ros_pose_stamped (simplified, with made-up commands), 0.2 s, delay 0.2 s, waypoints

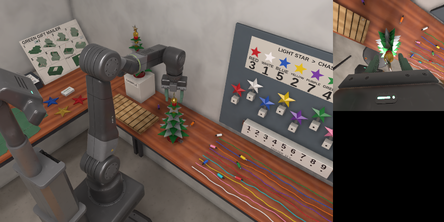R 495 -82 271, 0 0 -100, 39 -92 0, 56. Base. Camera -365 -581 1112, 62 39 -68, 53 -85 0
pose: {position: {x: 0.4947, y: -0.0817, z: 0.2705}, orientation: {x: 0.980, y: 0.197, z: -0.002, w: 0.001}}
gripper: {position: 0.0557}
base: {forward: 0.0000, left: 0.0000, turn_left: 0.000}

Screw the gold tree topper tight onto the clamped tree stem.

pose: {position: {x: 0.4947, y: -0.0818, z: 0.2710}, orientation: {x: 0.791, y: 0.612, z: 0.000, w: 0.000}}
base: {forward: -0.0002, left: 0.0002, turn_left: 0.000}
